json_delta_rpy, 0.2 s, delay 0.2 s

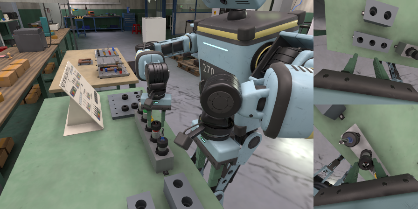R 398 81 997, 0 0 -100, 92 -38 0, 41. L 378 401 1058, 0 0 -100, -1 -100 0, 46. Base. Camera 592 655 1413, -28 -83 -48, -95 32 1

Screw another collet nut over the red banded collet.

{"right": {"position": {"x": 0.3, "y": 0.1, "z": -5.6}, "rotation": {"roll": 0.0, "pitch": 0.1, "yaw": -11.9}, "grip": 0.28}}
